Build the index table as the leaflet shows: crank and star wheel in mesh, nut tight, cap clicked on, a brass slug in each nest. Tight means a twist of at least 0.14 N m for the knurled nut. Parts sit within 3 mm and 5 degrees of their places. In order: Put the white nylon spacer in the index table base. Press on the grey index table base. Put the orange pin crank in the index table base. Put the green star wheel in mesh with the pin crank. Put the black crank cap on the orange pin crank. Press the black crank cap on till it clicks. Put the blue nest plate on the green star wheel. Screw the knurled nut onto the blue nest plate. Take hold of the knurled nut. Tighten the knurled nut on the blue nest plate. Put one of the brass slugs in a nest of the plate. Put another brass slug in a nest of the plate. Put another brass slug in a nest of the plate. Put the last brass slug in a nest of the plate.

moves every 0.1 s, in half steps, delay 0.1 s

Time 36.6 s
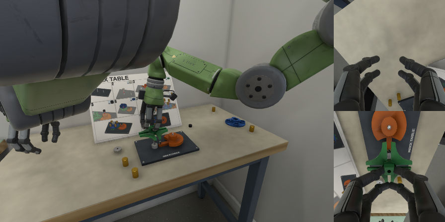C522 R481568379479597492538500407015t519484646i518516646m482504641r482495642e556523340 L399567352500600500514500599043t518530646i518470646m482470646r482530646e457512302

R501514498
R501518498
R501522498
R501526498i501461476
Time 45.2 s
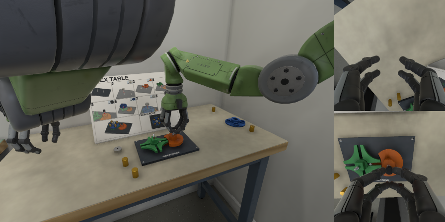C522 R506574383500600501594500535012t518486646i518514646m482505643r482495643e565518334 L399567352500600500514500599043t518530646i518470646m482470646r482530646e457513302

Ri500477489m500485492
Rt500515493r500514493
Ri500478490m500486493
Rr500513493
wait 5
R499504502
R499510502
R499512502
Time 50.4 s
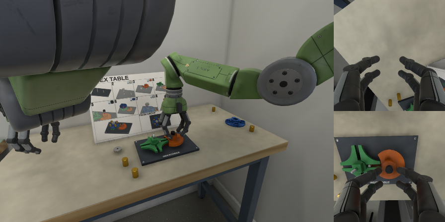C522 R505578383500600500593500536031t518477646i518524646m482523646r482477646e565519334 L399567352500600500514500599043t518530646i518470646m482470646r482530646e457513302

hold
hold
R503500497t500504500i500495500m500495500r500505500
Rt500510500i500490500m500490500r500510500
R503500500t500502500i500496499m500495499r500505499
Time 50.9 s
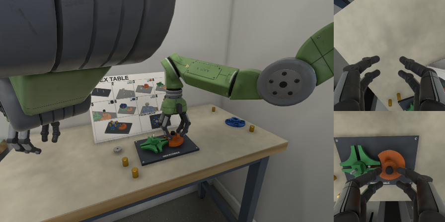C522 R505578383499600500593501535030t518477646i518523646m482523646r482477646e565520334 L399567352500600500514500599043t518530646i518470646m482470646r482530646e457513302

Rt500509497i500485495m500485495r500515495
Rt500502500i500498500m500497500r500503500
Ri500503501
Rt500503499i500494498m500498499r500502499
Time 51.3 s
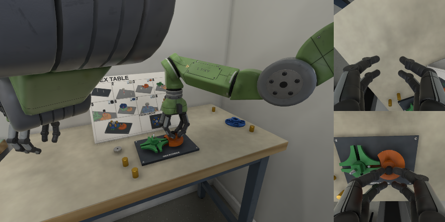C522 R505579384499600500594501535015t518484645i518515645m482511644r482490644e565520334 L399567353500600500514500599043t518530646i518470646m482470646r482530646e457513302

Rt500511495i500481492m500484492r500516492
Rt500519490i500471485m500474485r500527485
Rr500522488
R501500498t500520491i500472486m500480489r500520489
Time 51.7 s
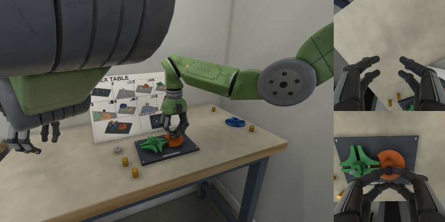C522 R505578384499600500593500535012t518486645i518514645m482506642r482495642e565520334 L399567352500600500514500599043t518530646i518470646m482470646r482530646e457513302

hold
hold
Rm500480489
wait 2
R501498498
R503494497
R503492497
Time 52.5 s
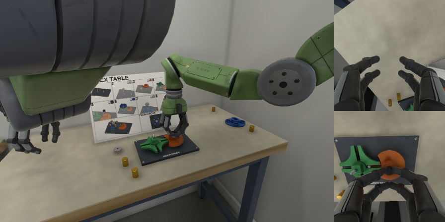C522 R505578384500600500593500535012t518487645i518514645m482505642r482495642e565520334 L399567353500600500514500599043t518530646i518470646m482470646r482530646e457513302

R501492498
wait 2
Rt500510496i500485494m500489495r500511495
Rt500500499i500499500m500499500r500501500
Rt500499500i500501500m500501500r500499500
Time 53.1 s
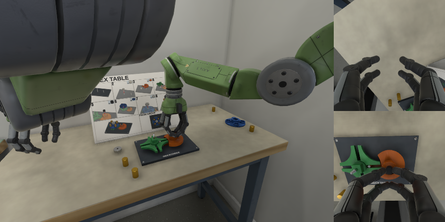C522 R505578384500600500593500535012t518486646i518514646m482505642r482495642e565519334 L399567353500600500514500599043t518530646i518470646m482470646r482530646e457513302

Rt500499500i500501500m500501500r500499500
Rt500498500i500501499m500502499r500498499
Rt500497500i500502499
Rt500491501i500509500m500512502r500487502
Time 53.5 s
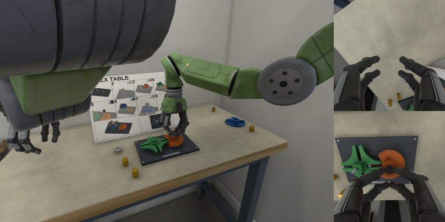C522 R505577383499600500594501535016t518484646i518516646m482508643r482493643e565519334 L399567352500600500514500599043t518530646i518470646m482470646r482530646e457513302

Rt500486501i500514501m500520504r500480504
Rm500519504r500481504
Rm500514502r500487502
Rr500493501
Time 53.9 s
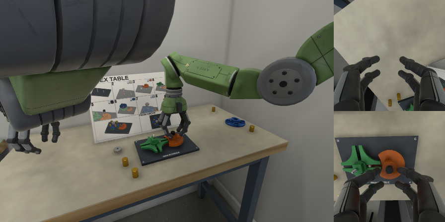C522 R505577384499600500593501535040t518471647i518528647m482524646r482476646e565519334 L399567353500600500514500599043t518530646i518470646m482470646r482530646e457513302

hold
hold
Rm500501500
R503492500
R504478501
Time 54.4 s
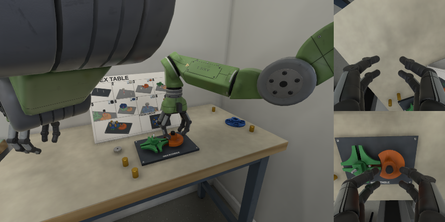C522 R505577383499600500593501535045t518469647i518530647m482530646r482470647e565519334 L399567352500600500514500599043t518530646i518470646m482470646r482530646e457513302

R511472522500510500500
R519476556500526500500
R533486583500536500500
R550494597500540500500
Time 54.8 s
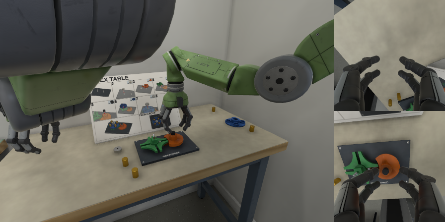C522 R507573389499600500596501527045t518469647i518530647m482531646r482470647e564518337 L399567352500600500514500599043t518530646i518470646m482470646r482530646e457513302

R568500594501538498500
R587504577501530498500
R602506562501522498500
R612506546501516498500
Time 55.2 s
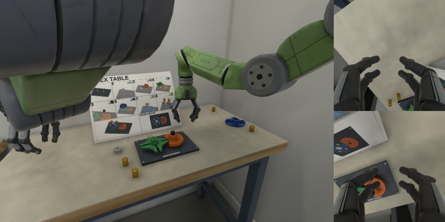C522 R521573409499600499600501500045t518469647i518530647m482531646r482470647e562517344 L399567353500600500514500599043t518530646i518470646m482470646r482530646e457513302

R612506539501512498500
R615508539501510498500
R615508539501510498500
R615508539501510498500
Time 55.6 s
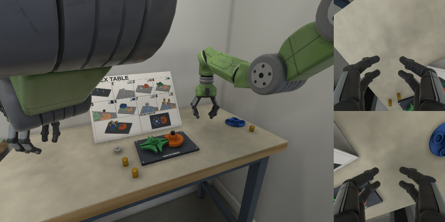C522 R545574419499600499599501489045t518469647i518530647m482531646r482470647e567517345 L400567352500600500514500599043t518530646i518470646m482470646r482530646e457513302

R614508538501510498500
R614508538501510498500
R611510538501510498500
R602512533500508497500
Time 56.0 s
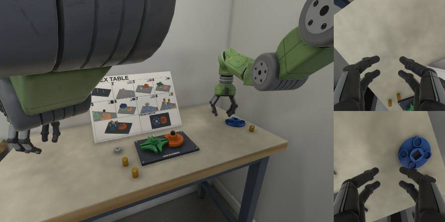C522 R570576428499600499598501481045t518469647i518530647m482531646r482470647e571517351 L399567353500600500514500599043t518530646i518470646m482470646r482530646e457513302

R580514526501506496500
R550516515503504497500
R523514506501502498500
hold
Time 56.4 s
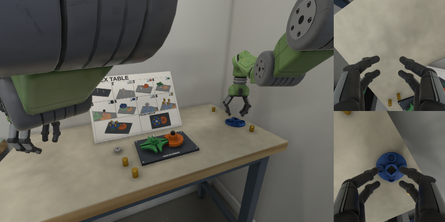C522 R587580434499600499597501476045t518469647i518530647m482531646r482470647e576516358 L400567353500600500514500599043t518530646i518470646m482470646r482530646e457513302

hold
hold
hold
R501500498
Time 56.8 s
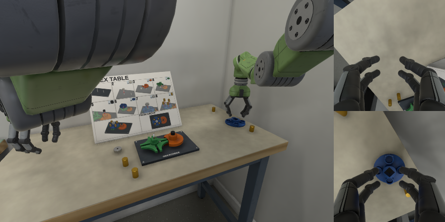C522 R588580434500600499597500476045t518469647i518530647m482531646r482470647e576516358 L399567353500600500514500599043t518530646i518470646m482470646r482530646e457513302

hold
hold
hold
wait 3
R500514497t500506500i500494500m500495500r500506500
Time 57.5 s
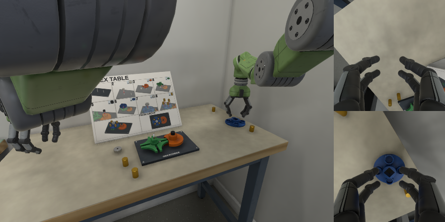C522 R588581434500600500597500476045t518469647i518530647m482531646r482470647e576516358 L399567353500600500514500599043t518530646i518470646m482470646r482530646e457513302

R500530497t500511500i500489500m500489500r500512500
R500536497503500500500t500512500i500488500m500488500r500512500
R500532497t500511500i500489500m500488500r500511500
R501522496t500505500i500495500m500495500r500506500
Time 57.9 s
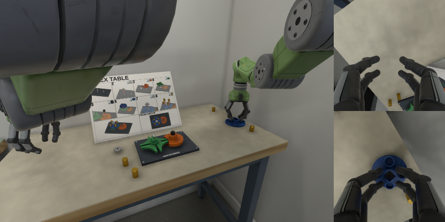C522 R588587434500600500597500476024t518480647i518520647m482521646r482480647e576518358 L400567353500600500514500599043t518530646i518470646m482470646r482530646e457513302

Rt500501500i500499500m500499500r500502500
Rt500505498i500492497m500491497r500510496
Rt500511495i500484493m500483493r500518492
R501502498t500515494i500479491m500478491r500522490
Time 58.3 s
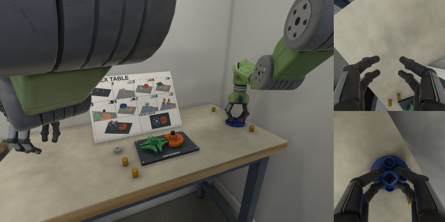C522 R588589434500600501597500476019t518483647i518518647m482519646r482482647e576519358 L399567352500600500514500599043t518530646i518470646m482470646r482530646e457513302

hold
Rt500512495m500480492
hold
Rt499512495
hold
R500496497
R498484499
R490468497500502500500
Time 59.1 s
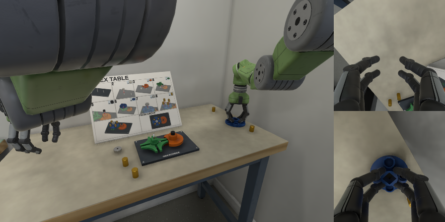C522 R588589434500600500597500476015t519485646i518516646m482517646r482483646e576519357 L399567353500600500514500599043t518530646i518470646m482470646r482530646e457513302

R457460486
R422460476500504500500
R399462470500506500500
R387466468499506502500
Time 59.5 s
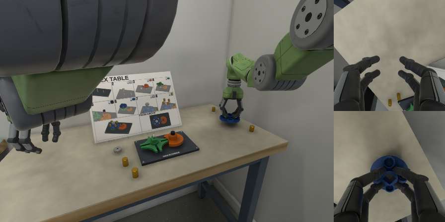C522 R576580431500600501596500474015t519485646i518516646m482517646r482483646e573518354 L400567353500600500514500599043t518530646i518470646m482470646r482530646e457513302

R383470467499504502500
R383474467499504502500
R384472468499506502500
R384472468499506502500
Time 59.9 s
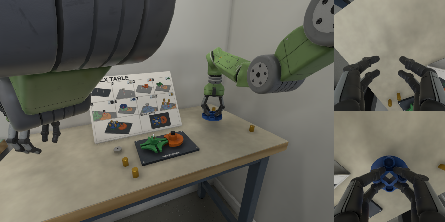C522 R551574424501600501595500470015t519485646i518516646m482517646r482483646e568518348 L399567353500600500514500599043t518530646i518470646m482470646r482530646e457513302

R383472467499506502500
R382472464499506502500
R386474457499506502500
R389478446
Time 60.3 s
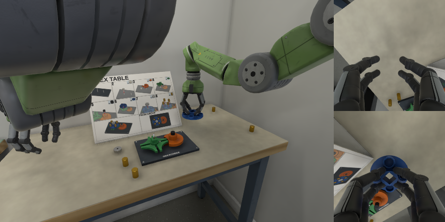C522 R525568416501600501594499466015t519485646i518516646m482517646r482483646e562517348 L399567353500600500514500599043t518530646i518470646m482470646r482530646e457513302

R397484433500504503500
R405490421500506503500
R412494411499506502500
R418498408499506502500
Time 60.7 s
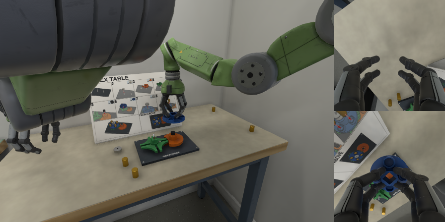C522 R503566401501600501593500462015t519485646i518516646m482517646r482483646e556516346 L399567353500600500514500599043t518530646i518470646m482470646r482530646e457513302

R422502412497506503500
R432506419i501482492m501481491r501521491
R453512444499502502500i501482492m501481491r501521491
R474516469i501482492m501480491r501521491
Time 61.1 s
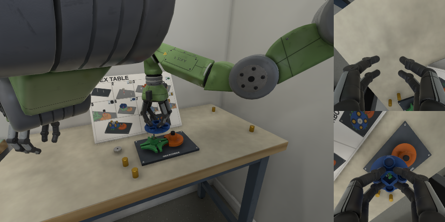C522 R487567383500600501591500459015t519485646i518516646m482517646r482483646e552518342 L399567352500600500514500599043t518530646i518470646m482470646r482530646e457513302

R490510487499502502500i501482493m501481492r501521491
Ri501482493m501481492r501521491 L503498500
Ri501482493m501481492r501521491
Ri502482492m502481492r502521491
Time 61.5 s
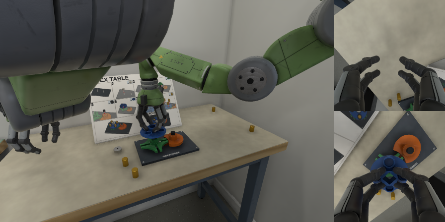C522 R485569381500600500591500458015t519485646i518516646m482517645r482483646e551519342 L399567353500600500514500599043t518530646i518470646m482470646r482530646e457513302

Ri502482492m502481492r502521491
Ri502482492m502481492r502521491
Ri502482493m502481492r502521491
Ri502482493m502481492r502521491
Ri502482493m502481492r502521491
Ri502482493m502481492r502521491
Ri502482493m502481492r502521491
Ri502482493m502481492r502521491
Ri502482492m502481492r502521491
Ri502482492m502481492r502521491
Ri502482493m502481492r502521491
Ri502482493m502481492r502521491
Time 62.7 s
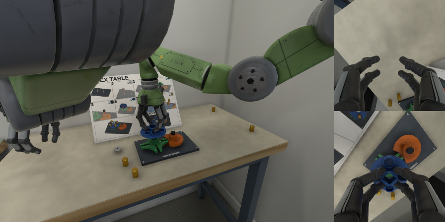C522 R485569381500600500591500458015t519485646i518516646m482517645r482483646e551519342 L399567353500600500514500599043t518530646i518470646m482470646r482530646e457513302

Ri502482493m502481492r502521491
R503500500t498512495i502482493m502481492r502521491
R504512498502496501500i502482493m502481492r502521491
R504526498502494501500i502482493m502481492r502521491
R504528498502496501500i502482493m502481492r502520492
R503524500i502482493m502481492r502520492
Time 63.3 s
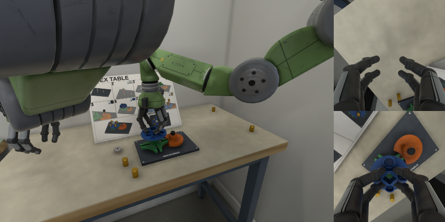C522 R485572380500600501592500460015t519485646i518516646m482517646r482484646e551520341 L399567352500600500514500599043t518530646i518470646m482470646r482530646e457513302

R503516500i502482493m502481492r502520492
R503512500i502482493m502481492r502520492
R503510500i502482493m502481492r502520492
R503512500i502482493m502481492r502520492
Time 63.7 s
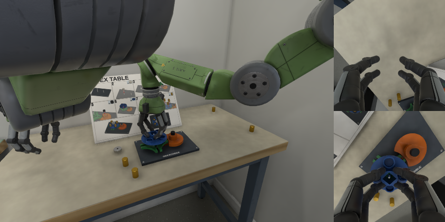C522 R485576381499600501592501461015t519485646i518516646m482517646r482483646e552521341 L399567353500600500514500599043t518530646i518470646m482470646r482530646e457513302

R503514500500502500500i502482493m502481492r502520492
R503514500500504500500i502482493m502481492r502520492
R501508498i502482493m502481492r502520492
Ri502482493m502481492r502520492
